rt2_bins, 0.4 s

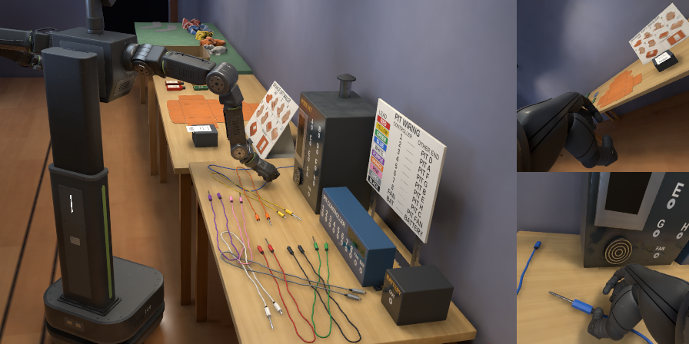R 235 -662 24, 50 2 -87, 4 -100 0, 14, tips 14 21 90, 15 57 92, 5 36 62, -8 34 56, -18 33 50. L 299 402 247, 32 -14 -94, -85 40 -35, 13, tips 14 -21 91, 14 -58 91, 5 -37 62, -9 -34 56, -18 -33 50. Base. Camera -1698 -1346 994, 85 32 -42, 38 -92 5

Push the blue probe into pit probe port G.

0 137 130 112 128 128 130 211 128 128 128 128 128 128 128 128 128 128 128 128 128 128 128 128 128 128 128 128 128 213 128 128 128 128 128 128 128 128 128 128 128 128 128 128 128 128 128 128
